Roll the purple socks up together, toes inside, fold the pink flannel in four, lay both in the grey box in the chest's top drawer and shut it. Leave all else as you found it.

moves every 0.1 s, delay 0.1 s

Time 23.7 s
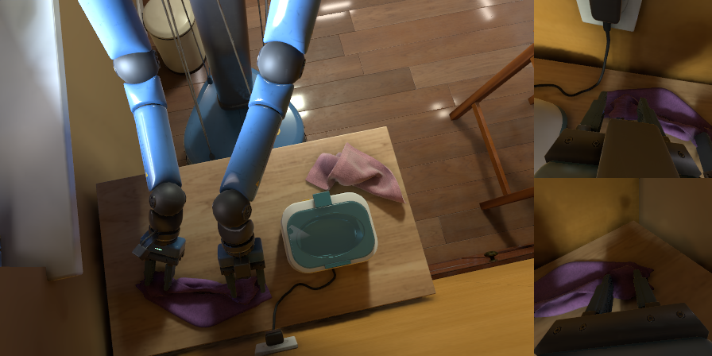C577 R437742243480556419403500524028e429698367 L492729240511570429401500484055e511681357

hold
hold
hold
R500500500500500500507
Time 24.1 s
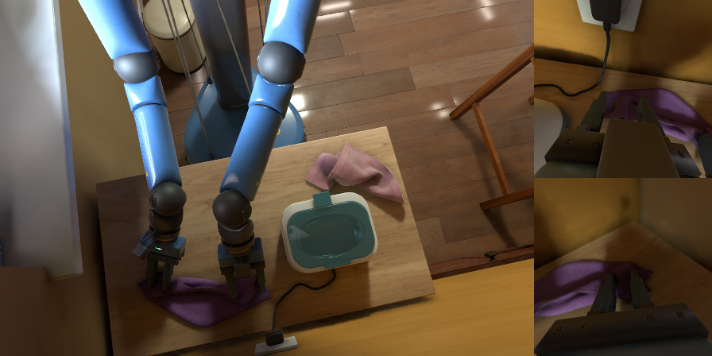C577 R437742243480556419403500524023e429698367 L492729240511570429401500484055e511681357

R500500500500500500503
R500500500500500500490
R501500500
R501500500500500500490
R501500500500500500491
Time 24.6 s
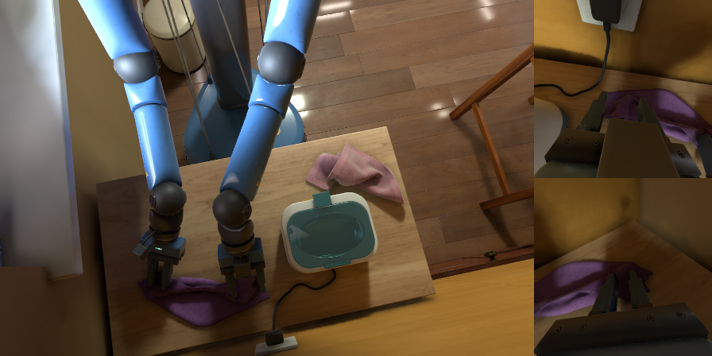C577 R437742243480556419403500524013e429698367 L492729240511570429401500484055e511681357

R501500500500500500494
R502500500500500500494
R501500500500500500494
hold
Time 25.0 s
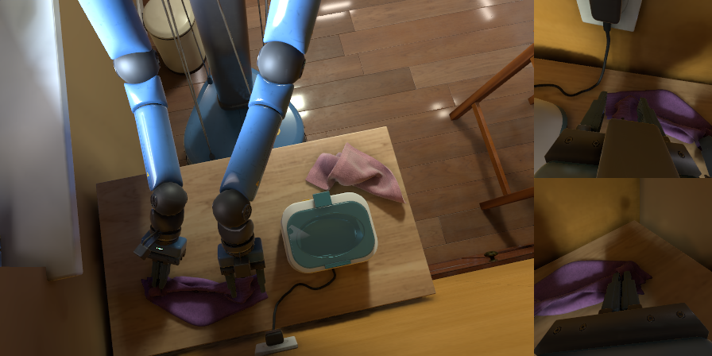C577 R437742243480556419403500524006e429698367 L492729240511570429401500484055e511681357

R500500500
hold
R500500500500500500490
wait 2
L500505500501500500500
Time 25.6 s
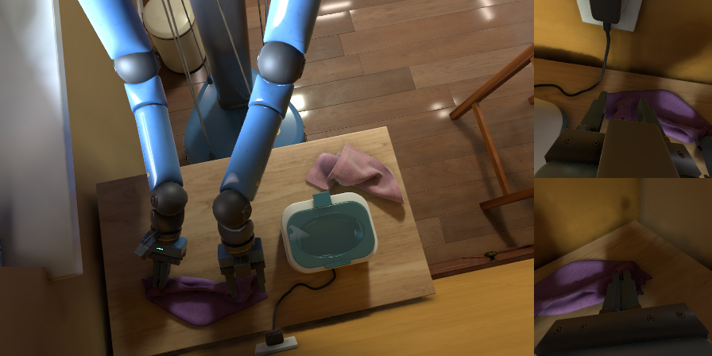C577 R437742243480556419403500524005e429698367 L492729240511570429401500484055e511681357

L500512500503500500495
L500520499504500500500
L499525499505500501500
L500522500
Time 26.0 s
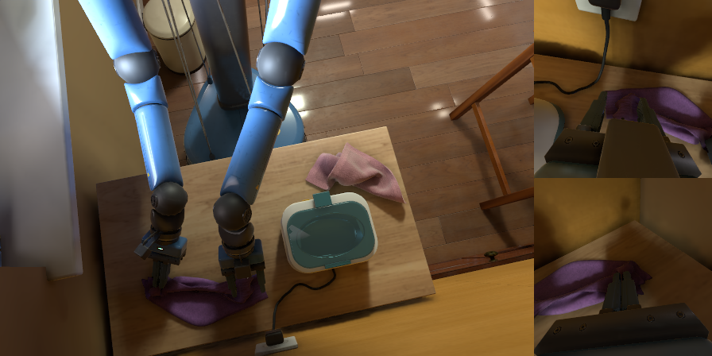C577 R437742243480555419403500524005e429698367 L492736240511573432401500484055e510678353

L500515500
L500510501
L500504500500500500483
L499501500
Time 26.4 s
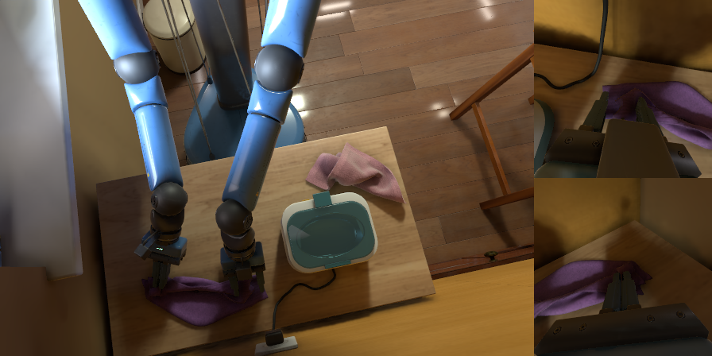C577 R437742243480556419403500524005e429698367 L492742240510574434401500484043e510676352

L498501500500500500481
L497501499
L497500499500500500490
L497499500500500500491
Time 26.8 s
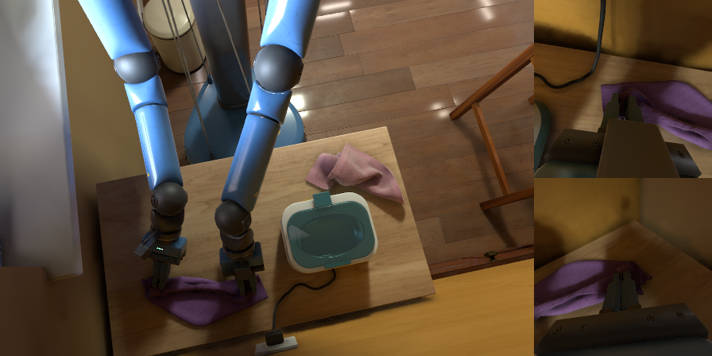C577 R437742243480556419403500524005e429698367 L491742239510574434401500484010e509675351

L496499500
L497500499500500500495
L498500499
hold
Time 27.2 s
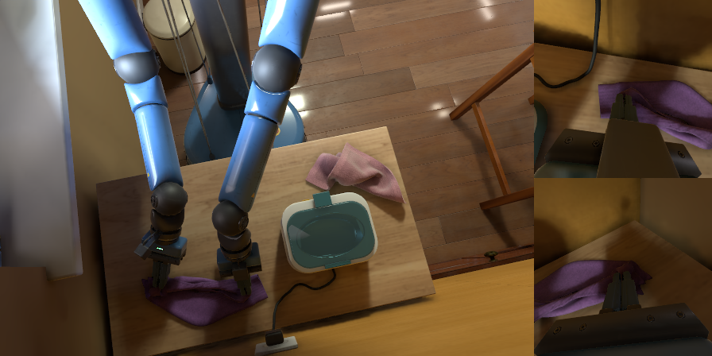C577 R437742243480555419403500524005e429698367 L490742239511574434401500484003e508674350

L499500500
hold
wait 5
R500497500 L500498501
R500494501 L500494501
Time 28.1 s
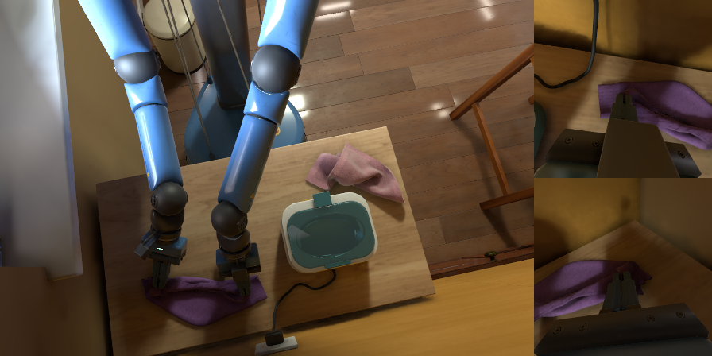C577 R437742243480556419403500524005e429698367 L490742239510574434401500484003e508674350

R500489502 L499489502
R500485503 L499484503
R499483503 L500483503
R499483503 L500484503
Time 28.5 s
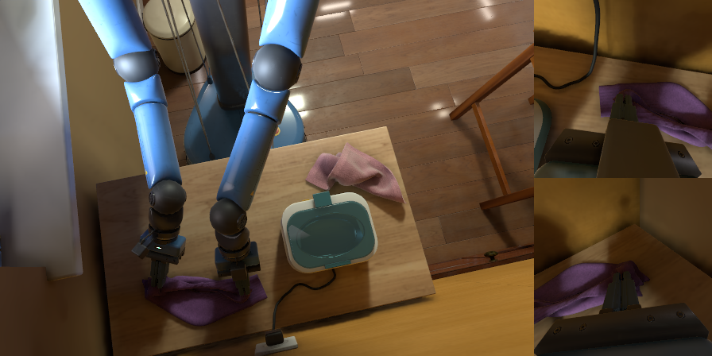C577 R437737244480556419403500524005e429698369 L490737240510574434401500484003e509677353

R500487502 L500488502
R500493501 L500493501
R500496499 L500496500
hold
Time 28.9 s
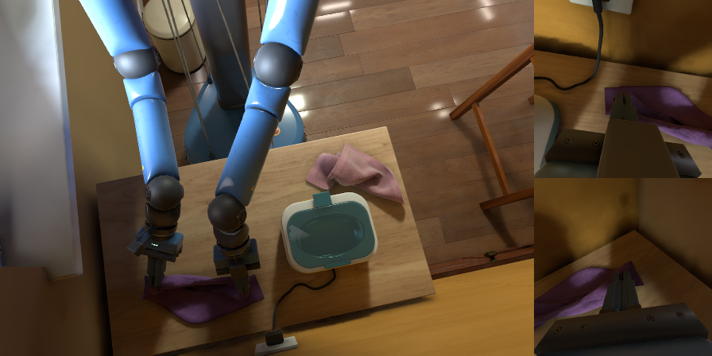C577 R437732245480556419403500524005e429698369 L490732241510574434401500484003e509678355

R500500500
R500500501
hold
hold
hold
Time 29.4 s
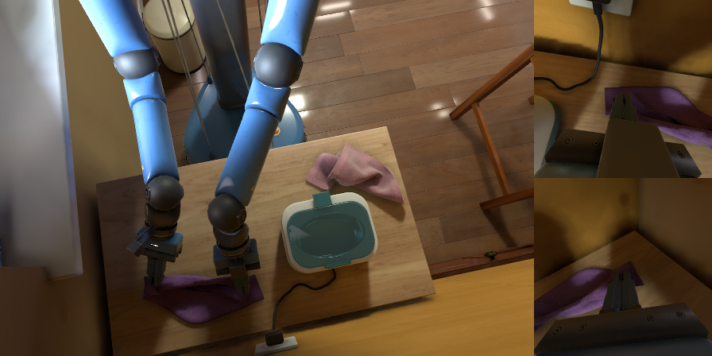C577 R437732244480556419403500524005e429698369 L490732241510574434401500484003e509678355

R500499501 L499496502
R500499502 L498491506
R500498504500499500500 L496483512500499500500
R500497507 L496478517
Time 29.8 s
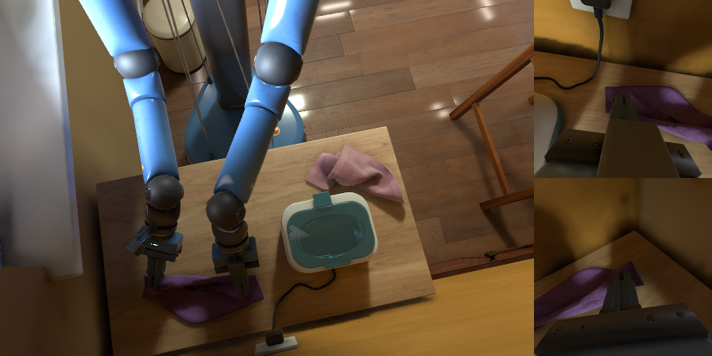C577 R437732245481556419403500523005e429698370 L489728243511574434401500484003e510681358

R500499511500499500500 L496479523500498500500
R501502514500498500500 L497487528500498500500
R502505515500497500500 L499499530500497500500
R502509517 L500510530500497500500
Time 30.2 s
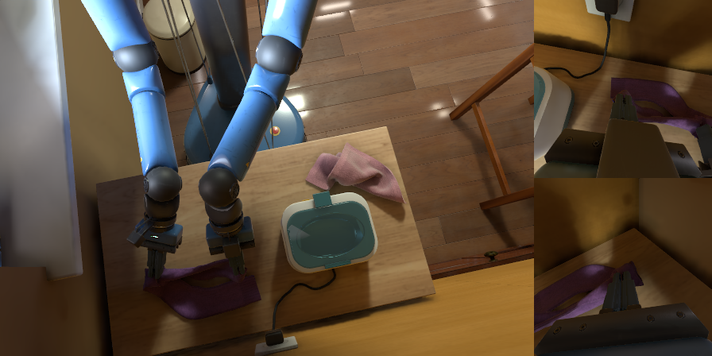C577 R438733251483556419402500520005e427700376 L488723255513574434402500481003e511687367

R502510516500498500500 L500517527500498500500
R502510514500498500500 L501520524500498500500
R501511512500498500500 L501522522500498500500
R501510510500498500500 L500523520500498500500
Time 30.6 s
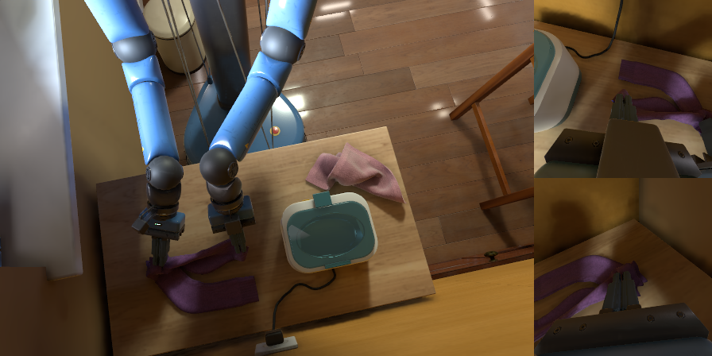C577 R439738257485556418402500518005e426700382 L488731266515574435403500478003e513693377

R500510510500498500500 L499522518500498500500
R501508510500498500500 L499521519
R500506510 L498515519500499500500
R500503508500499500500 L497509517500498500500
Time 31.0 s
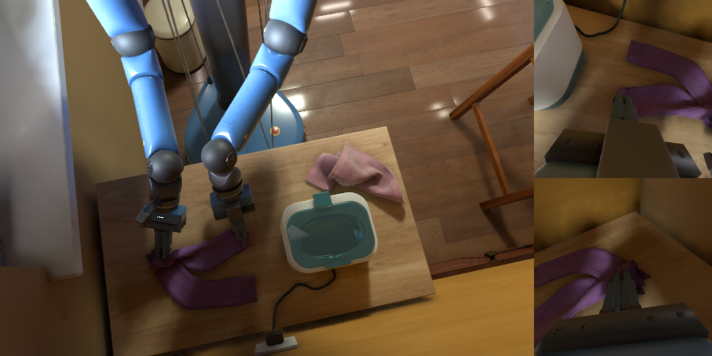C577 R439741261487556418401500515005e425701386 L487740274516574435403500475003e515695384

R500502505 L498505512
R500501503500499500500 L498504508
R500501502
hold
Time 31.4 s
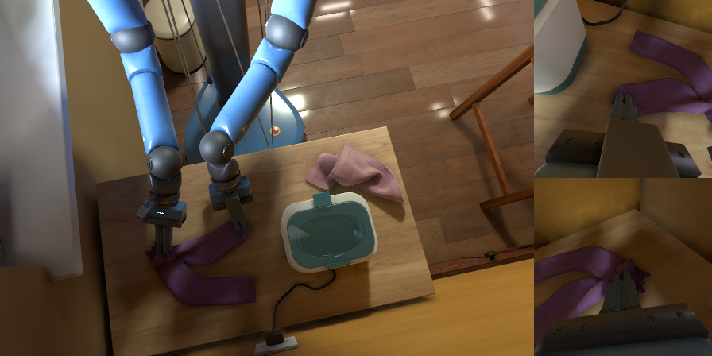C577 R439742263489556418401500514005e424701388 L487742278517574435403500474003e515696386

hold
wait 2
R499498503 L500500502
R499497506 L499500503
R497495512 L498499505
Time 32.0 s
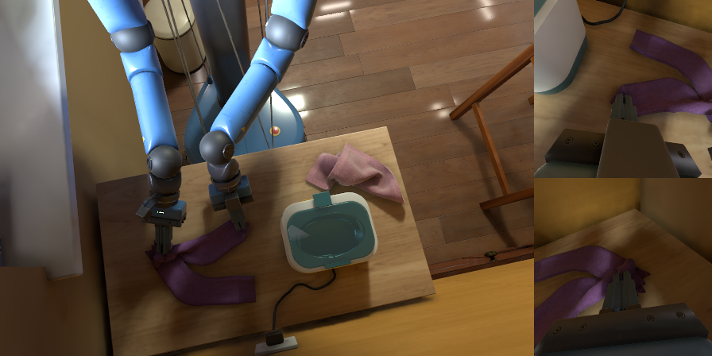C577 R439741264488556418401500514005e424701389 L487742279517574435403500474003e515696387

R496494517 L497499507
R495496521 L497499508
R495499523 L498499507
R495503522 L498500506
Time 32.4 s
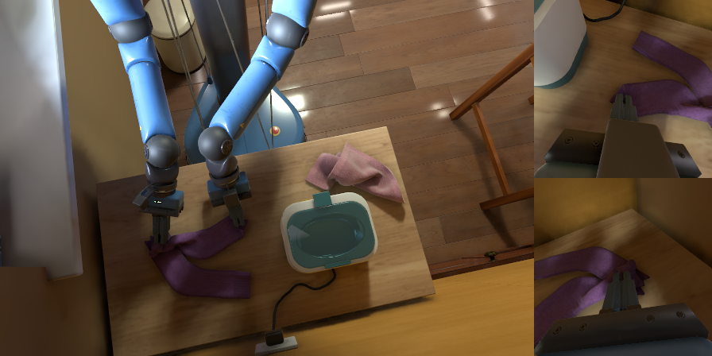C577 R437740272489556418401500514005e421700398 L485742282517574435403500474003e516697389

R496505519 L498500505
R498505513 L499500503
R499503508 L500500502
R499501504
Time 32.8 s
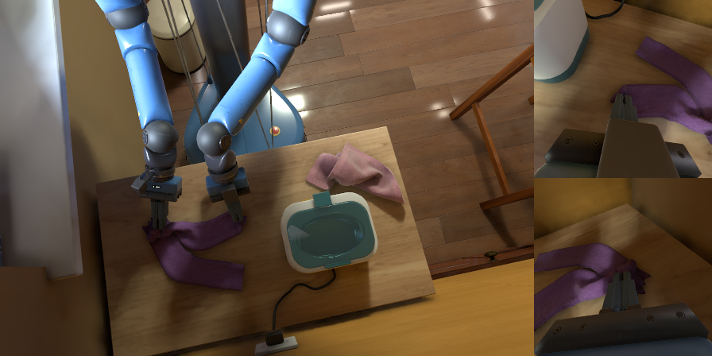C577 R435742279489556418401500514005e419700404 L485742283517574435403500474003e516697390

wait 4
R500500500500500500514
R499500500500500500533
R500500500
hold
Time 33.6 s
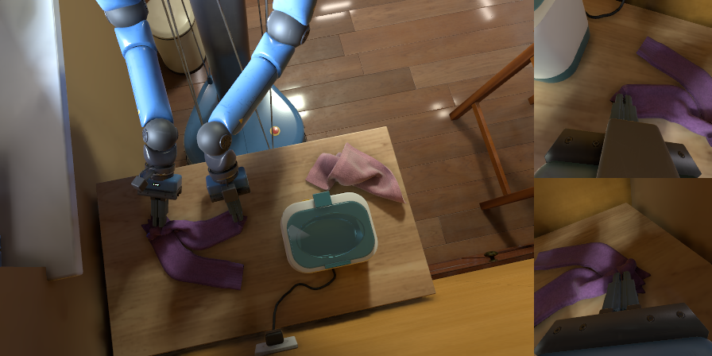C577 R435742280488556418401500514005e419700404 L485742284517574435403500474003e516697390

hold
hold
R500497500 L501500501
R500494500 L502500501
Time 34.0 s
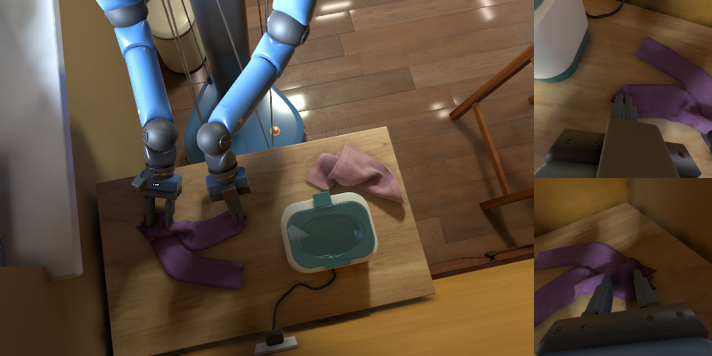C577 R435742280488556418401500514038e419700404 L485742284517574435403500474003e516697390

R500489501 L504500502
R500485501 L506500503
R500484500 L510500505
R500486500 L514499507
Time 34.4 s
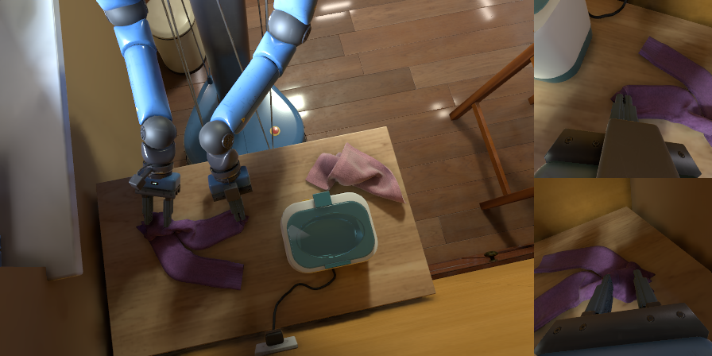C577 R435737280489556418401500514038e419700405 L487742285517574435403500474003e518698392

R499490501 L516499508
R499493501 L517500509
R498495501 L518500509
R498495502 L518500509
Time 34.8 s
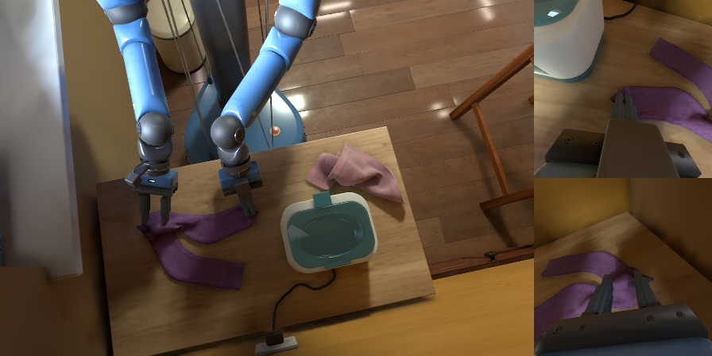C577 R435733280489556418401500514038e419699405 L494742288517574435403500474003e522700398

R498496502 L516500508
R498497501 L514500507
R499497500 L510500506
R499498500 L507500504
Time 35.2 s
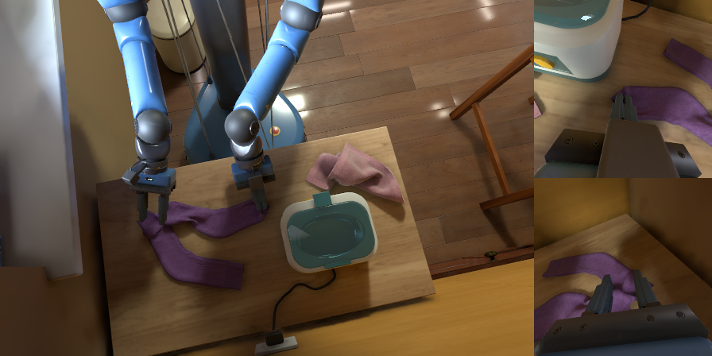C577 R434731281488556418401500514038e419699406 L501742292517574435403500474003e525700402

hold
hold
hold
R504502503501498500497
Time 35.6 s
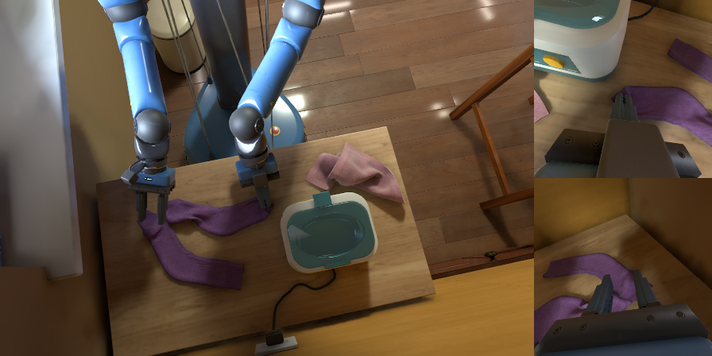C577 R434731281488556418401500514038e419699406 L502742292517574435403500474003e525700403

R510504506502496500490
R518508510504492500500
R524513514506489500484
R523518514506489500500
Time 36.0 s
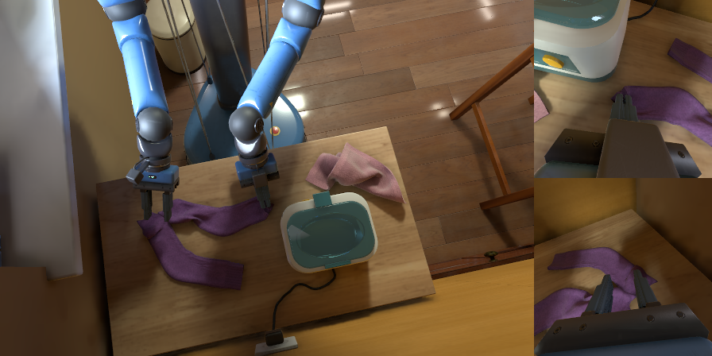C577 R440734284496560420400500505027e418699408 L502742292517574435403500474003e525700403

R519520511505491500500
R511517506
R504514502
R500509500
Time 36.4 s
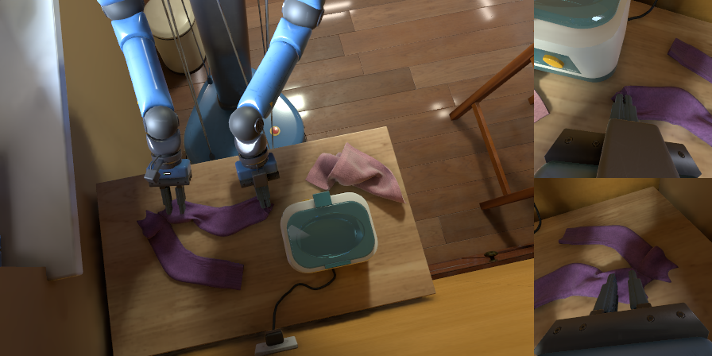C577 R446741288504564423400499495022e417699408 L502742292517574435403500474003e525700403

R500504500
R500501502500501500500
R499501504501504500500
R499501507501509500500
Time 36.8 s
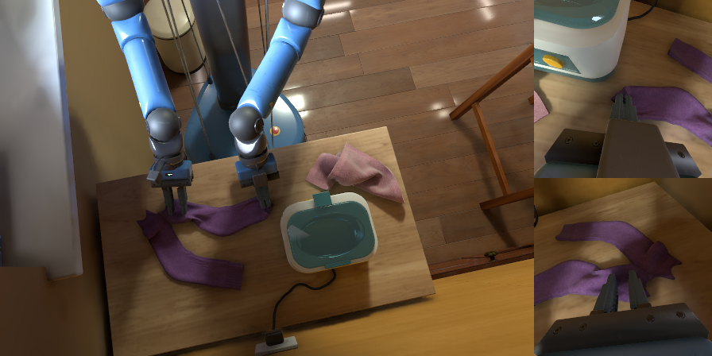C577 R446743288503564423400499496022e417699408 L502742292517574435403500474003e525700403

R499501509500512500500
R499501511500514500500
R498501512501516500500
R498501512501516500500
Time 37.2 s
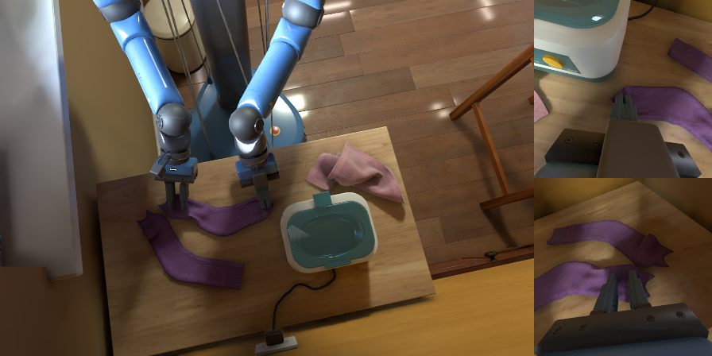C577 R446743292488564424401500515022e414699406 L502742292517574435403500474003e525700403

R498501512500516500500
R498501512500516500500
R498501511500514500500
R498501508500510500500
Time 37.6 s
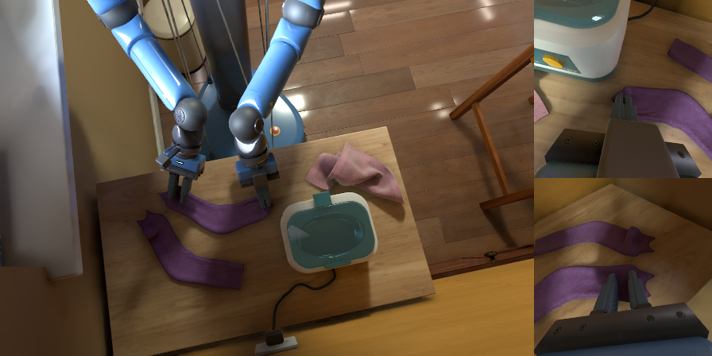C577 R445743297473564428406500535022e414699403 L502742292517574435403500474003e525700403

R499500505501507500500
R499496502
R499491500500501500503
R497482497500501500500
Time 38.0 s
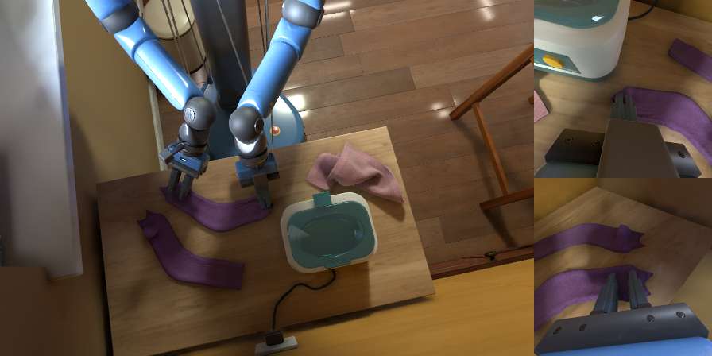C577 R445742299465564432411500545022e414700401 L502742292517574435403500474003e525700403

R494475492500502500513
R488474484498503501500
R483478479498504502509
R485485482498504501500
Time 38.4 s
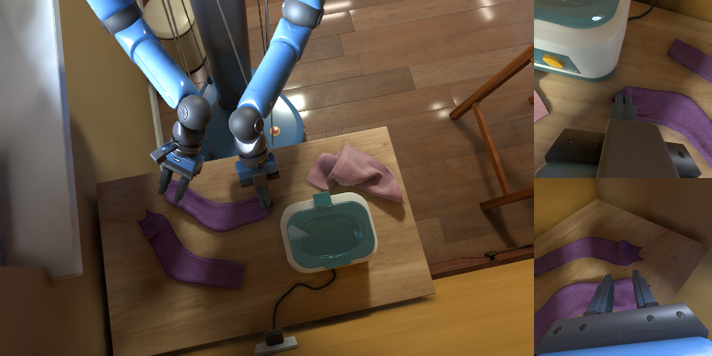C577 R441732294463563432412500548038e418700399 L502742292517574435403500474003e525700403

R490491489499503500500
R495495495
hold
R500500500499500501500
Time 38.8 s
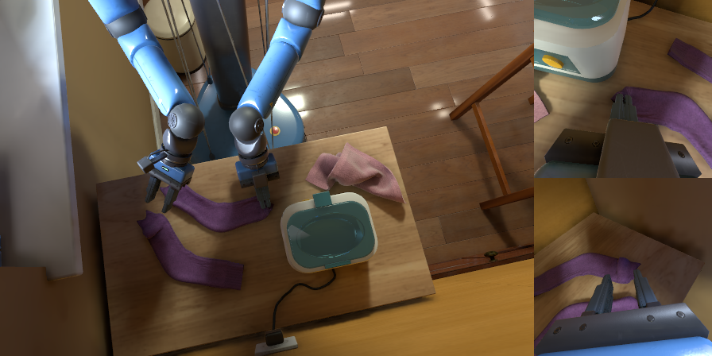C577 R437729290460562433414500551038e419700397 L502742292517574435403500474003e525700403

hold
R500500500500500500500
hold
hold
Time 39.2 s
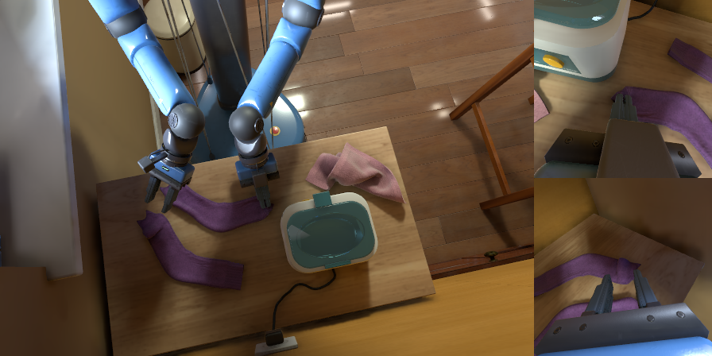C577 R437729290460561432414500551038e419700397 L502742292517574435403500474003e525700403

L500500502
L499499505
L498499508
L497498511
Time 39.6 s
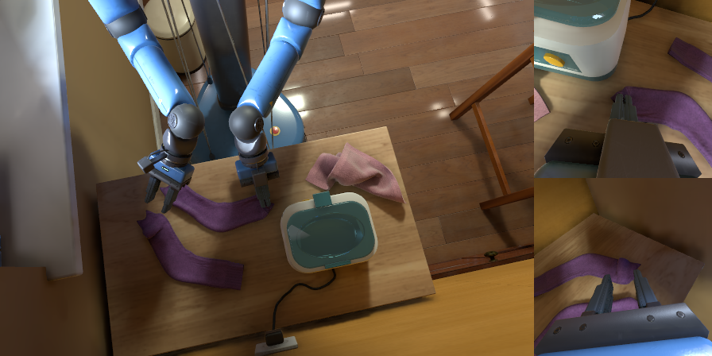C577 R437729290460562432414500551038e419700397 L502742294517574435403500474003e526701404

L497495510
L498493507
L499494503
L500496501500500500514
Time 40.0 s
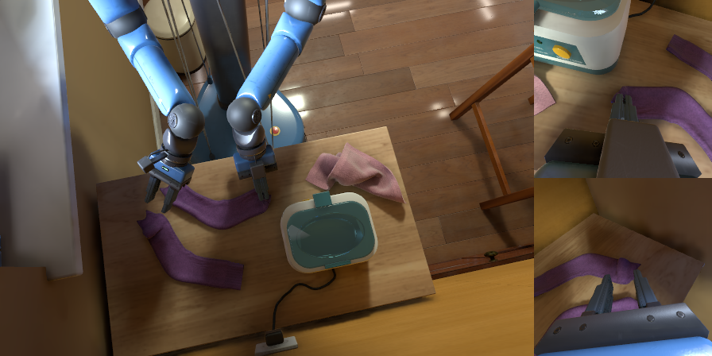C577 R437729290460562432414500551038e419700397 L501740297517574435403500474003e527701407

hold
L501499501500500500531
hold
L500499500
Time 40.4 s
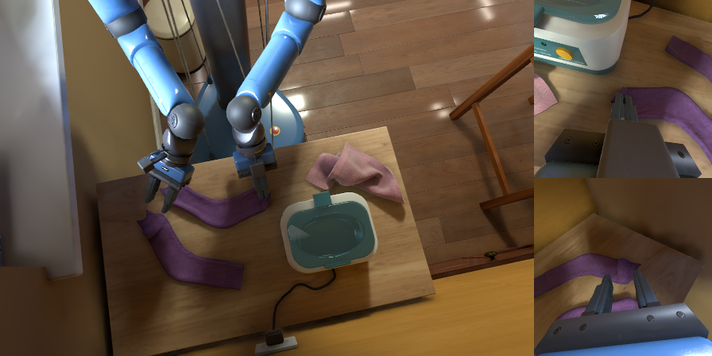C577 R437729290460562432414500551038e419700397 L501739298517574435403500474013e527701407

L502498501
L505496502
L507491502501501500500
L507485502502503500500
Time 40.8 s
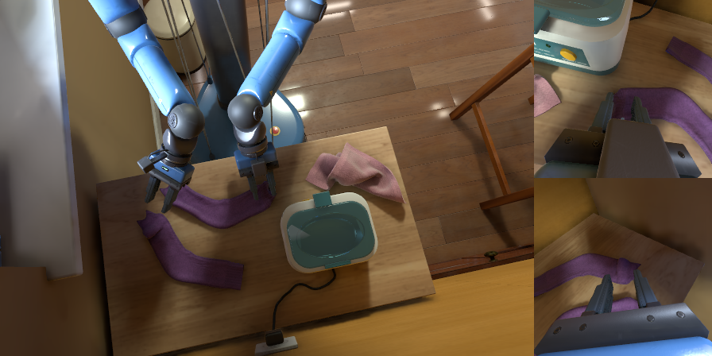C577 R437729290460562432414500551038e419700397 L503738298517574435403500474034e528701408

L497478497503506501500
R499500499500502500497 L486474490504509501500
R494500493502506498500 L478476479504512501500
R489500486504511497500 L474483470503514500500
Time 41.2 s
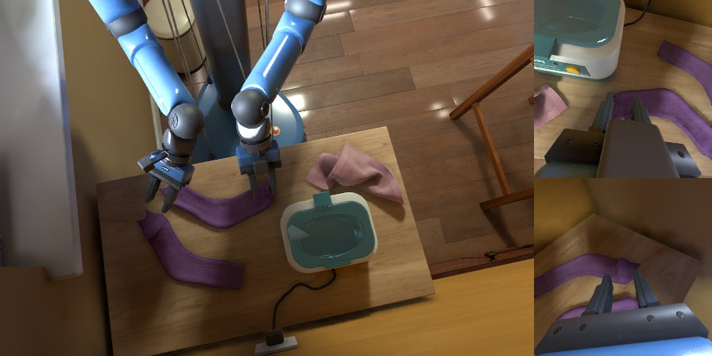C577 R437729289458562433415500553037e420701395 L500728295509578438401500485034e525700401

R486501482505514496496 L474490463501515500500
R487501482505514496495 L475495458500515500500
R491500487504510498500 L478500457500513500500
R495499494502506499500 L480504457500511500500
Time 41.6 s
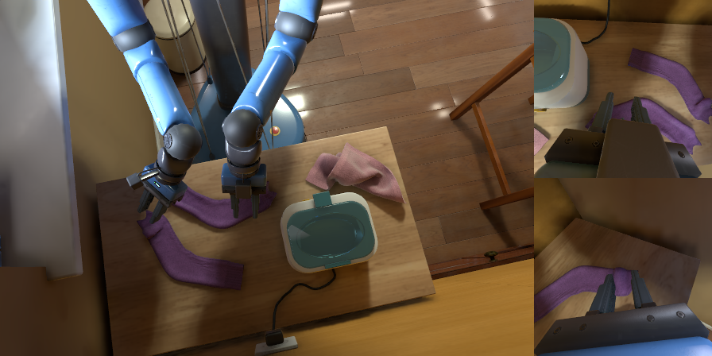C577 R431729282450569447427500569030e426701384 L488724278495579439400500508034e519696385

R498499499 L482506457500510501500
L483507457500509501503
L484508459500508500500
L486507462499507500500
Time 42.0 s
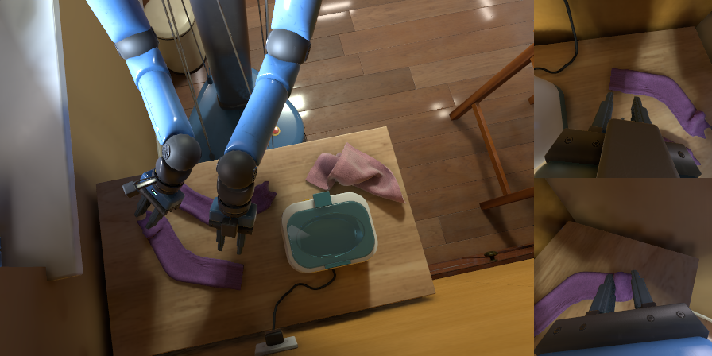C577 R430729281449569449430500571030e427700383 L480727259486579440402500522034e514688367

L490506472499506500500
R500500500 L494504483500504500503
L497501493
hold
